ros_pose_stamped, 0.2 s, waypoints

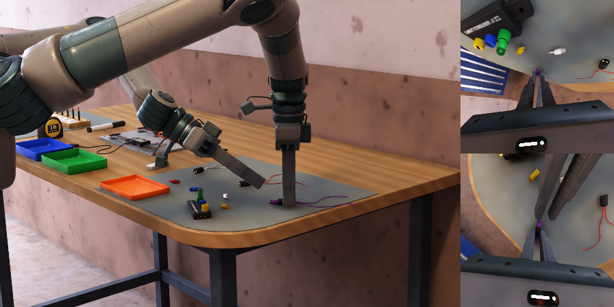R 587 -385 857, -1 0 -100, 76 65 -1, 13. L 549 -331 892, 43 -71 -55, 73 64 -25, 17. Camera -520 -1438 1333, 65 72 -24, 74 -67 -3
right_pose: {position: {x: 0.5869, y: -0.3855, z: 0.8573}, orientation: {x: -0.416, y: -0.910, z: 0.002, w: 0.002}}
right_gripper: {position: 0.0129}
left_pose: {position: {x: 0.5495, y: -0.3307, z: 0.8925}, orientation: {x: 0.309, y: 0.824, z: -0.292, w: 0.373}}
left_gripper: {position: 0.0168}

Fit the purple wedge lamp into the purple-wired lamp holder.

right_pose: {position: {x: 0.5867, y: -0.3855, z: 0.8574}, orientation: {x: -0.411, y: -0.912, z: -0.002, w: 0.000}}
right_gripper: {position: 0.0000}
left_pose: {position: {x: 0.5451, y: -0.3242, z: 0.8993}, orientation: {x: 0.305, y: 0.825, z: -0.291, w: 0.377}}
